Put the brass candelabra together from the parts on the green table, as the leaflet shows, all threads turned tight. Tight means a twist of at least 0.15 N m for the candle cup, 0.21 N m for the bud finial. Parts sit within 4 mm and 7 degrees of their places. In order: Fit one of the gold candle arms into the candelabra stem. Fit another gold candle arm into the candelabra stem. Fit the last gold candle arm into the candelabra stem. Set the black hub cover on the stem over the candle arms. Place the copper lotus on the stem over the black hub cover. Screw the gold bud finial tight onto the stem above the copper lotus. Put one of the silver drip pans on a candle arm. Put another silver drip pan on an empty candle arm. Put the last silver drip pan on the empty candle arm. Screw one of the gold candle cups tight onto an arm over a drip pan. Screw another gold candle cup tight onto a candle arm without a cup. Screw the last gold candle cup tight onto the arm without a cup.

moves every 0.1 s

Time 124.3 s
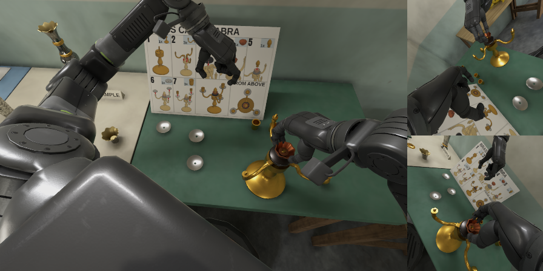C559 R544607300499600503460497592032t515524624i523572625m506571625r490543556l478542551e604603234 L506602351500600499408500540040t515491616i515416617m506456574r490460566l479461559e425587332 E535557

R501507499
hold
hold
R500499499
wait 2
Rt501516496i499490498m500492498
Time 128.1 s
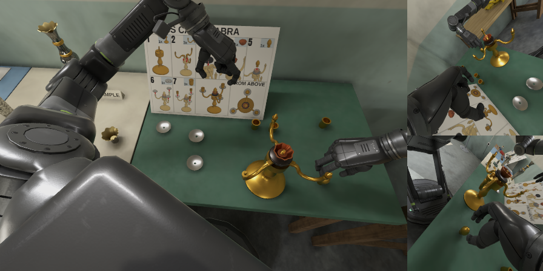C559 R585637298500600500400500510038t515520625i523573626m507573625r490540566l479540560e612599224 L506602351500600499408500539040t515491616i515416617m506456574r490460566l479461559e425587332 E535557

R501515499
R500518499501501500500
R500520499
R500517499t500505500i500496500m500497500
R500513499t500511500i500490500m500491500
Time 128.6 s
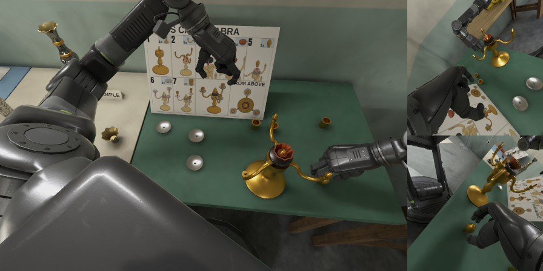C559 R586646298500600500401500511037t515521625i523572626m507573625r490540566l479540560e610602223 L506602351500600499408500540040t515491616i515416617m506456574r490460566l479461559e425587332 E535557

R499509499t500514500i500487500m500488500
R500505499t500512500i500488500m500488500
R500501499t501508497i500497498m500499498r500500499l500500499
Rt502521492i498492496m499495496r500500497l500500498
Rt503530487i497488494m499491494l501500497
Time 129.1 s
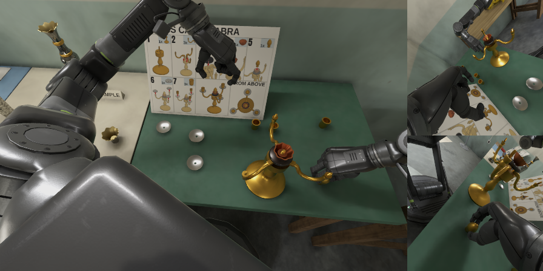C559 R586648298500600501401500511021t515528625i524564626m507564625r490540566l479540559e610602223 L506602351500600499408500540040t515491616i515416617m506456574r490460566l479461559e425587332 E535557

Rt504530488i497485495m499489495r500500497
Rt504530488i498481494m500486495r500500497l501501498
Rr500500497l500500498
Rm500486494r500500497l500500498
Rt504530487r500500497l500500498
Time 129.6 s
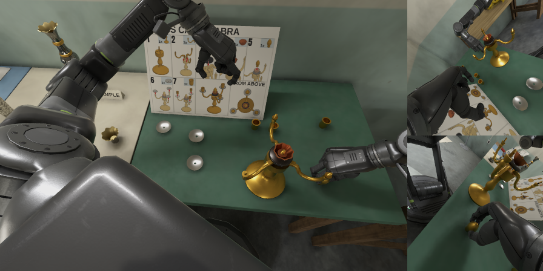C559 R586648298500600500401500511019t515531624i525564626m507564625r490540561l479540555e610602223 L506602351500600499408500540040t515491616i515416617m506456574r490460566l479461559e425587332 E535557

hold
Rt504531487i496483494r500501497l500501498
hold
hold
R500496499r499501499l500501498
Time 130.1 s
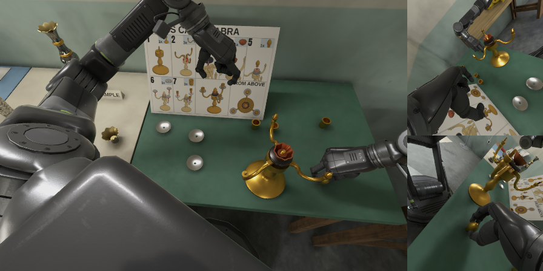C559 R586648298500600500401500511019t515531624i525564626m507564625r490541557l478541552e610602222 L506602351500600499408500540040t515491616i515416617m506456574r490460566l479461559e425587332 E535557

R499492499500499500500
R498482499500497500500
R497472499500493500500r500502499
R494458500500487500500
R491449500500481500500
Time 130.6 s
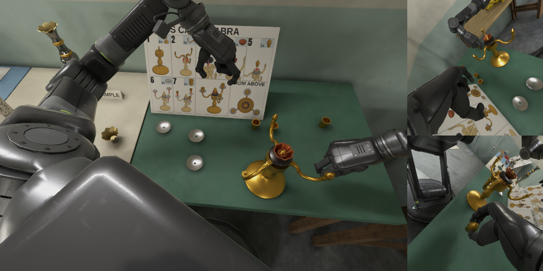C559 R584636298500600500400500498019t515531624i525564626m507564625r490543556l478542551e611599225 L506602351500600499408500539040t515491616i515416617m506456574r490460566l479461559e425587332 E535557

R488441500500476500500e506471528
R487439500500472500500e509458531
R486437500500470500500e510447533
R485438500500470500500e507442533
R479444500500470500500e501443532
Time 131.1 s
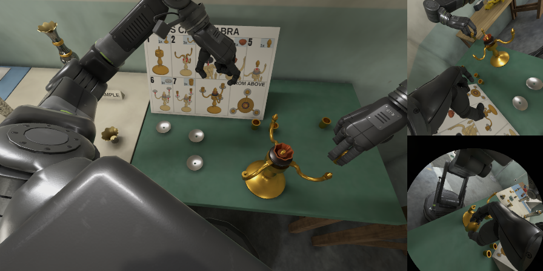C559 R578610298500600501410501457019t515531624i525564626m507564625r490543556l478542551e615579240 L506602351500600499408500539040t515491616i515416617m506456574r490460566l479461559e425587332 E535557

R472453501500470500500e493446533
R461467502499470500500e485452534
R452479503499470500500e477458536
R446491503500471500500e471463537
R446498503500474500500e468467533
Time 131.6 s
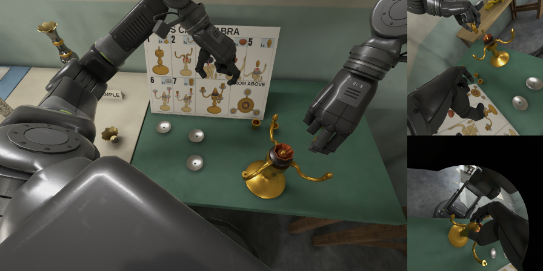C559 R556595300501600501446501416019t515531624i525564626m507564625r490543556l478542551e607556256 L506602351500600499408500539040t515491616i515416617m506456574r490460566l479461559e425587331 E535557

R454503501500479500500e469474528
R467505501500484501500t505531487i496482493m499487495e475487520
R481505500500490501500
R492504500
R498502499
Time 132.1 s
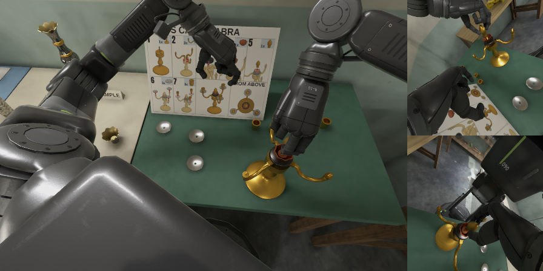C559 R544598301500600500463500407019t516530624i523565626m506564625r490543556l478542551e597550265 L507602351500600499408500540040t515491616i515416617m506456574r490460566l479461559e426588331 E535557

hold
hold
hold
R500499498
R501501498500500501500
R501502498
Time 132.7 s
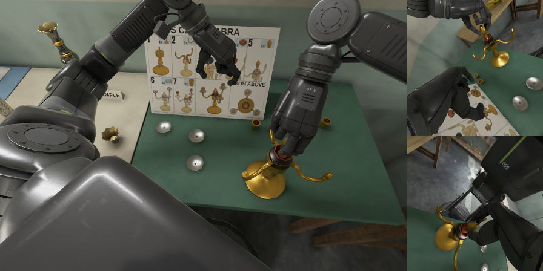C559 R544599300500600500463500407019t516530624i523565626m506563625r490543556l478542551e597551265 L507602351500600499408500540040t515491616i515416617m506456574r490460566l479461559e425588331 E535557

R501503498500500502500
R500505498
R500506499
R500506499t502531487i498481493m500488495
R500504499
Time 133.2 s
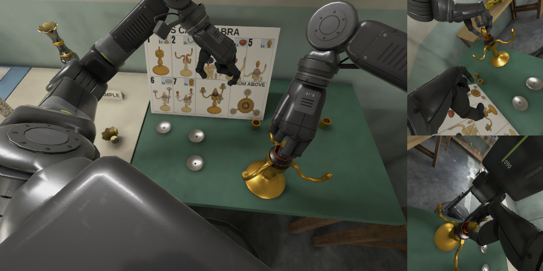C559 R544602301498600500463499407019t516530624i523565626m506563625r490543556l478542551e597553265 L507602351500600499408500540040t515491616i515416617m506456574r490460566l479461559e425588331 E535557

hold
hold
R501500498500511500500t502528488i498483494m499490495
R501500498500524500500t501524491i498486495m499492497e515501488
R501500498500542500500t501521493i498487496m499493498
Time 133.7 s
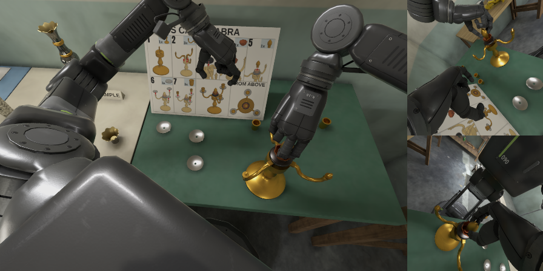C559 R544602300498600500455499411019t515530624i524564625m506564625r490543556l478542551e600554263 L507602351500600499408500539040t515491616i515416617m506456574r490460566l479461559e426588331 E535557

R501500498499553500500t502518494i498489496m500494498e533500469
R500500498499560500500t502517495i498490497m500495498
R500500498499561500500t503516495e536494457
R500500498499562501500t503515496
R500499498500560501500t503515496i498491498m500496499e526482459
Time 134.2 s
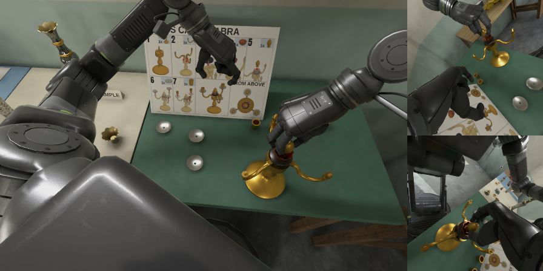C559 R544602300499600500400499490020t514530624i524564625m506564625r490543556l478542551e615551246 L506602351500600499408500540040t515491616i515416617m506456574r490460566l479461559e425587332 E535557

R500499498500554501500t503514496e518469465
R500499498500547500500
R500500498499542500500
R500500498499539500500t503513496e496463491
R500500498499536500500
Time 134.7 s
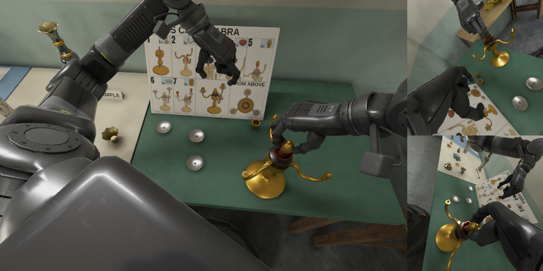C559 R544602300499600500423499564020t514529624i523565626m506565625r490543556l478542551e620536235 L506602351500600499408500539040t515491616i515416617m506456574r490460566l479461559e425588332 E535557

R499500497499534500500e497489500
R499500497499537500500e503516504
R500500498499543500500e503533512 Le500501499
R500500498500548500500
R499499498500554500500
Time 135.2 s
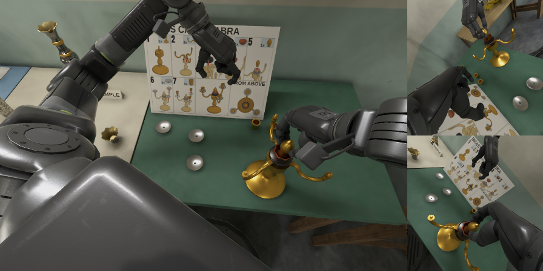C559 R544602300498600500478500598020t514530624i523565626m506565625r490543556l478542551e619539238 L506601351500600499408500539040t515491616i515416617m506456574r490460566l479461559e425588332 E535557

R499500498499559500500t504513497m500496499
R499500499498562500500e459498553
R499499499498563499500
R499499498498562499500e450487546 Le500500500
R499499498498562499500e447474537
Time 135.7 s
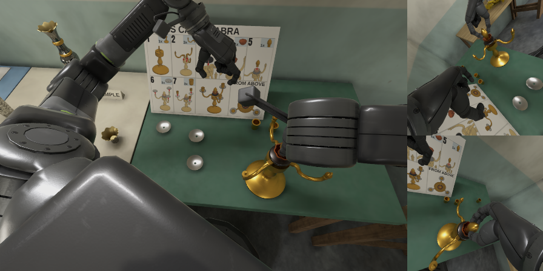C559 R544602300497600500571502571020t514529624i523564626m506565625r490543556l478542551e601538260 L506602351500600499408500540040t515491616i515416617m506456574r490460566l479461559e426588332 E535557

R499499499498562499500e450469528
R499499499498562499500t504511497i499493498m500497499e464498524
R499499499498553500500t501504499i500497499m500499500
R499500499498540500500t500499500i500501500m500501500
R500500498499523500500m500501500
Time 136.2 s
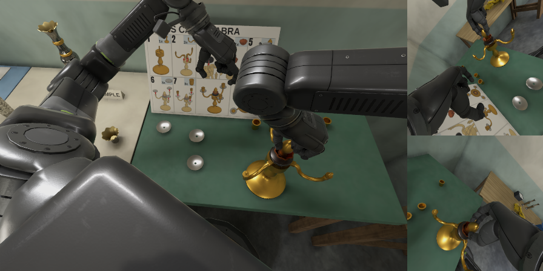C559 R544602300499600501599501489022t513528624i524565626m506565625r490543556l478542551e586535270 L507601351500600499408500539040t515491616i515416617m506456574r490460566l479461559e426588332 E535557

R499499498t501498500i499502500m500502500
Rt501498500i500503500m500502500
Ri500502500
hold
Rm500499500r500499502l500499501
R500499498500499500500r500498504l500498504
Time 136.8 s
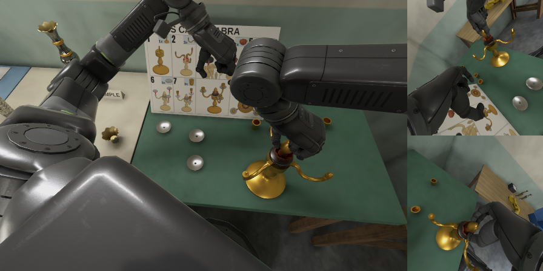C559 R544602300499600500598501480027t514526624i523568626m506568625r490543556l478542551e585536270 L507601351500600499408500540040t515491616i515416617m506456574r490460566l479461559e426588332 E535557

R500499498500490500500
R500499498500478500500l501499503
R501499499501462500500r500500502e510481489
R501499498501449500500r500500501e517473482
R501499498501441500500m500501500
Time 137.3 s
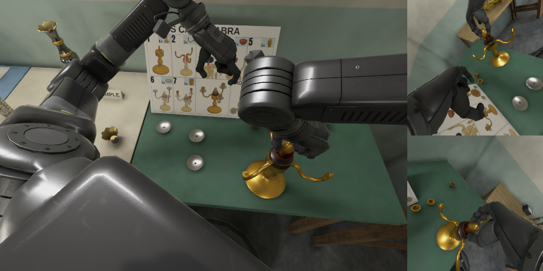C559 R544602300499600500597501525027t514526624i524569626m506567625r490541561l479540555e589530266 L507601351500600499408500539040t515491616i515416617m506456574r490460566l479461559e426588331 E535557

R501499498501439500500
R501499498501440500500
R501498498501440500500m500499500
R501499498501440500500r500500502l500500502
R501499498501440500500t501500500l500500503
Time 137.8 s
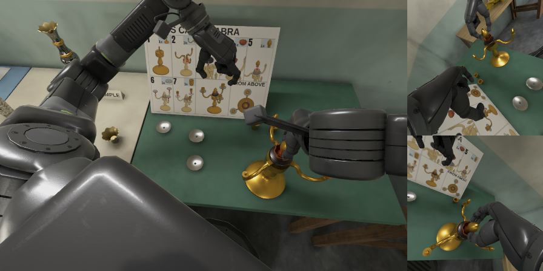C559 R544602300499600500530501595027t514526624i524569626m506568625r490541561l479540555e608530250 L507602351500600499408500540040t515491616i515416617m506456574r490460566l479461559e426588332 E535557

R501499499501444500500r500500502l500500502e531506458
R501499499501450500500r500500502l500500502
R501499499500455501500m501500500
R501499499500459501500r500499501
R501498500501463501500r500499501l501500500
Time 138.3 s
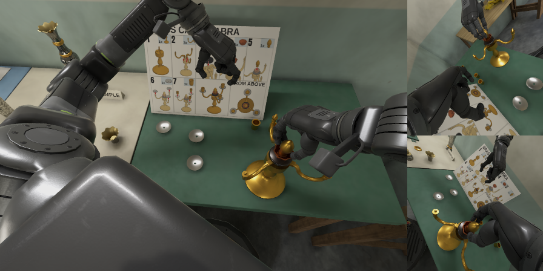C559 R544603300500600499455501590028t515526624i524569626m506568626r490541564l478539558e618530235 L506602351500600499408500540040t515491616i515416617m506456574r490460566l479461559e425588332 E535557

R500498500501465500500m500500499
R500499500501463500500e507531503
R500499499501460500500
R501500499501458501500r500500501
R501499499501452500500m500500501l500500501
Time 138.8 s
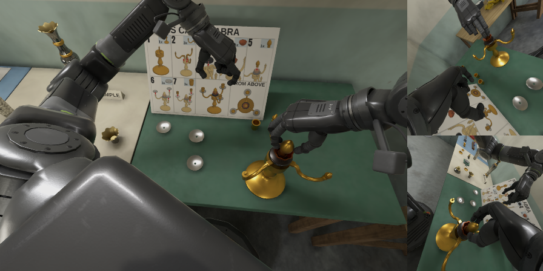C559 R544602300500600500412500547028t515526624i524569626m507568625r490540565l479539558e620543237 L506602351500600499408500539040t515491616i515416617m506456574r490460566l479461559e425588332 E535557

R500499499500445500500e484528533
R499499499501440500500
R499499499501439500500e469511544
R499499499501438499500
R500499499501438499500t500502500i500496500m500497500e460499543
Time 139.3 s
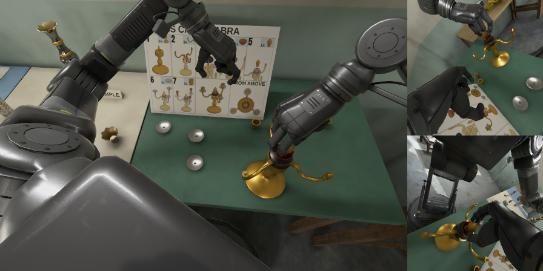C559 R544602300499600501415500447028t515526624i524569626m507568626r490540566l479539559e608552254 L506601351500600499408500539040t515491616i515416617m506456574r490460566l479461559e425588331 E535557

R500499499500439499500t500505500i500493500m500494500
R501499499501440499500t500505500i500493500e461491532
R500499499501448498500t500501500i500497499m500499499
R501499499501460498500t500506498i499496498m500498498e475489517
R501500499500485499500t500510497i499493498m499495498r500500497l500500498
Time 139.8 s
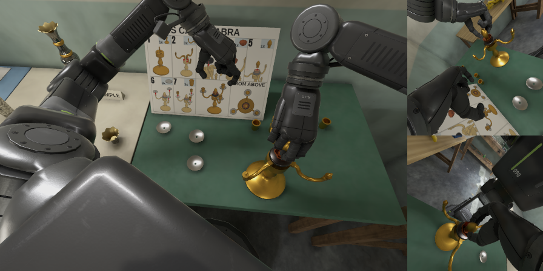C559 R544602300499600500482500402023t516527625i524565626m507565626r490540566l479539559e593550268 L507602351500600499408500540040t515491616i515416617m506456574r490460566l479461559e426588331 E535557

R502499499500510499500t500514496i499492498m499494498
R502500499500535499500r500500497l501500497e519501486
R501500499501550500500i499491498m500494498r500500497
R501499499501559500500t503513497l501501498e536502471
R501499498500561500500r500500497l500500498e539500464
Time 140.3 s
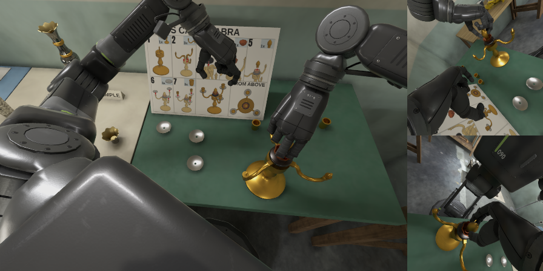C559 R544602300500600501447501415020t514529624i524564626m506564625r490540561l479540556e602551261 L507602351500600499408500540040t515491616i515416617m506456574r490460566l479461559e426588331 E535557

R501499499500561500500
R501499498500562501500r500501497l500500498e536490456
R501500498501562501500
R501500498501561500500i498492497r500501498l500501498
R501500498500555501500e516471467
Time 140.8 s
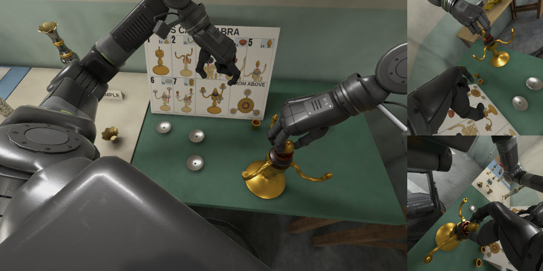C559 R544602300501600500400501501020t514529624i525564626m506564625r490541558l479540553e617545242 L507602351500600499408500540040t515491616i515416617m506456574r490460566l479461559e426588332 E535557

R501499498500547501500r499501499l500501498
R501499498500542500500
R500499498501538500500
R500500497501535500500t503512497r500501499e492467495
R500500496500533500500e497489499
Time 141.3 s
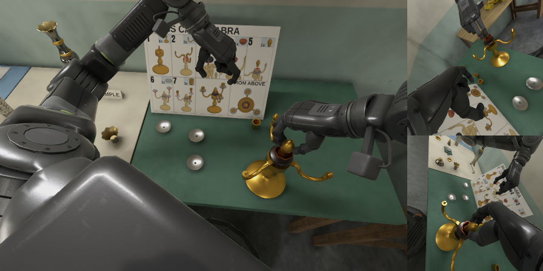C559 R544602300501600500431500572020t515529624i524564626m506564625r490542557l478541551e617527235 L506601351500600499408500539040t515491616i515416617m506456574r490460566l479461559e426588332 E535557

R500500497500534500500e504515503
R500500497500541500500e504530511
R500500497500548501500
R499500498500555500500
R499500498500559500500e470498545
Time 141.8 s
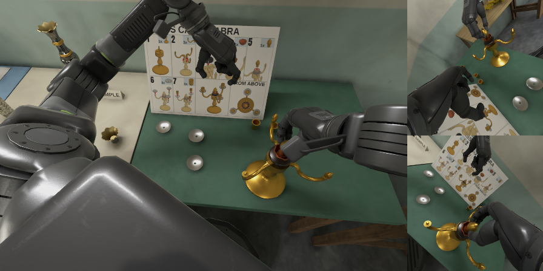C559 R544602300499600500495500600020t515529624i524565626m506564625r490543556l478541551e615535242 L506602351500600499408500540040t515491616i515416617m506456574r490460566l479461559e425588332 E535557

R499500498500561499500
R499500498500561499500e457498549
R499500498500561499500
R499499499500561499500e452493538
R499499499499561500500e452481529
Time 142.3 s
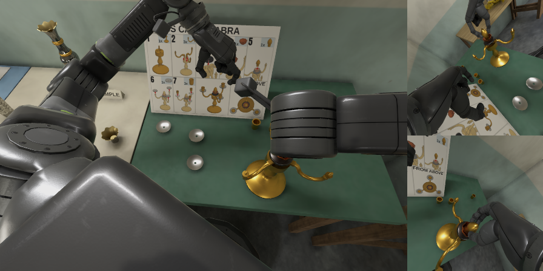C559 R544602300499600501575500566020t515529624i524564626m506564625r490543556l478541551e596534263 L506601351500600499408500539040t515491616i515416617m506456574r490460566l479461559e426588332 E535557

R499499499499561500500t503512497m500495498e463502525
R499499499500554500500t502505499i499497499m500498499e478523520
R500500499499542500500t501500500i500501500m500500499
R500499499499526500500t500499500i500501500m500501500
Rt501498500i500502500m500501500
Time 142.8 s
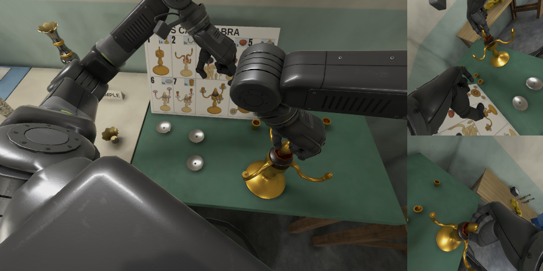C559 R544603300500600501599500483023t514527625i524565626m506565625r490543556l478541551e586538271 L507602351500600499408500540040t515491616i515416617m506456574r490460566l479461559e426588331 E535557

Rt501498500i500502500m500502500
Ri500502500
R500500497500500500500m500501500
R500500498i500501500r500500501l500500501
Rr500500503l500500503
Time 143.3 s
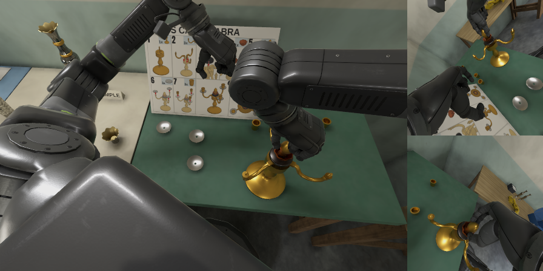C559 R544603300500600501598500480027t515525625i524568626m506567625r490542556l478541551e586538271 L507602351500600499408500540040t515491616i515416617m506456574r490460566l479461559e426588331 E535557

R500499499500497500500r500499503l500499503
R500499498500487500500r500498507l501498505
R501499498500473500500l500499503
R501499498500458500500r500500504l500500503e513481488
R501498498500447500500r500500502l500500502
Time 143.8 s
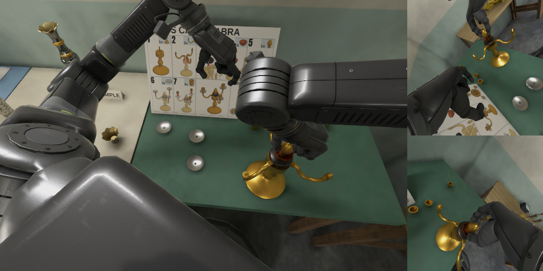C559 R544603300500600500598500521027t515525625i524568626m506567625r490541564l478540557e588536269 L507602351500600499408500539040t515491616i515416617m506456574r490460566l479461559e426588331 E535557

R501498498500441500500r500500502
R501499498500440500500l501500501e536490470
R501499498500440500500l501500501
R500499498500440500500e541497459
R500498498500440500500l500500501
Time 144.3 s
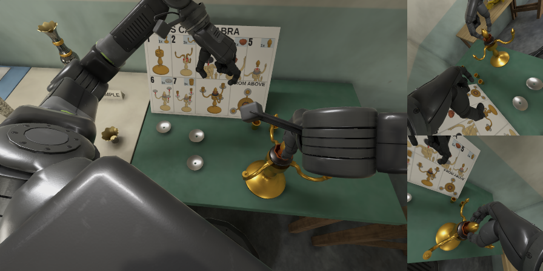C559 R544602300500600500544500590027t515525625i524568626m506568625r490541566l479539559e605530254 L507602351500600499408500539040t515491616i515416617m506456574r490460566l479461559e426588332 E535557

R501499499501441501500e538503452
R501499499501445501500
R501499499500449501500
R501498499500455501500
R501499500500461501500
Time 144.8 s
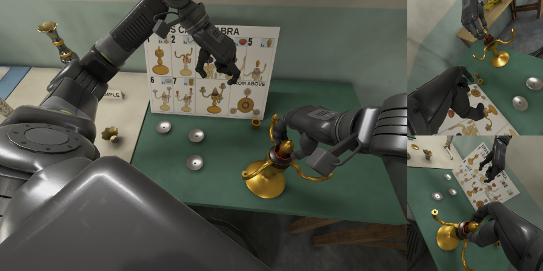C559 R544602300500600500452500588028t515525625i524568626m506568625r490541566l478540559e617531236 L506602351500600499408500539040t515491616i515416617m506456574r490460566l479461559e425588332 E535557

R501499500501465500500
R501499500501465500500e506520499
R500498500501463500500e509543503
R500499499500461501500
R501499499500457500500
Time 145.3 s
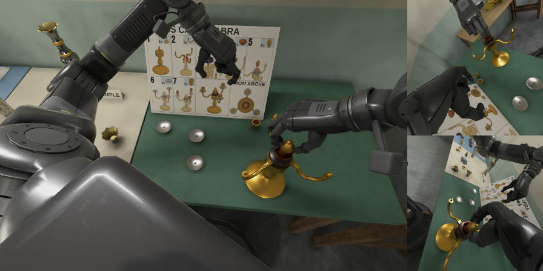C559 R544602300500600500410500544028t515525625i524568626m506568625r490541566l478540559e620543236 L506602351500600499408500539040t515491616i515416617m506456574r490460566l479461559e425588332 E535557

R501500499500451500500
R500499499500444500500
R499499499500440500500e475518539
R499499499501439500500
R499499499501439500500e464503543
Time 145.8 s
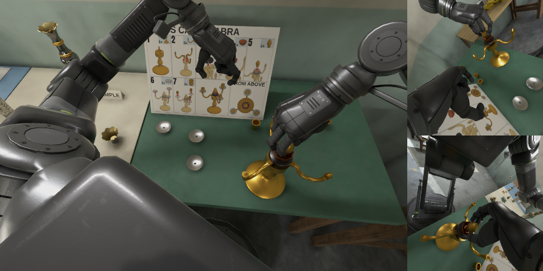C559 R544602300500600500411500454028t515525625i524568626m506568625r490541566l478540559e611554251 L506602351500600499408500540040t515491616i515416617m506456574r490460566l479461559e425588331 E535557

R500499499500439500500
R500499499500439499500e459493538
R500499499501440499500t500505500i500495500m500496500e460480532
R500499499501440498500t500506500i500494500m500495500e462473526
R500499498501443499500t500506500i500494500m500495500
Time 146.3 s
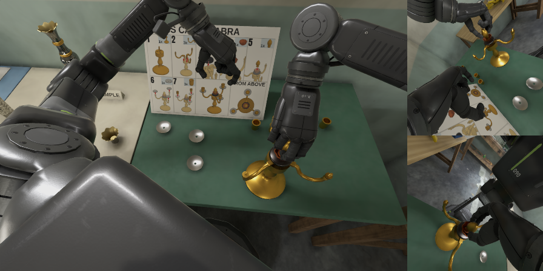C559 R544602300499600500483500402023t515528625i524566626m506565626r490541566l478540559e593549267 L506602351500600499408500539040t515491616i515416617m506456574r490460566l479461559e426588331 E535557

R500499498500453499500t500503499i499496499m500499499e477490513
R501499499500470500500t500508497i499495498m500498498r500500498l501500499
R501499499500496499500t500512496i498493497m500496498r500500497l501500497
R501499499501520500500t500510497i499495498m500497499
R501499499501541500500t501509498r500500497l501500498e517503490
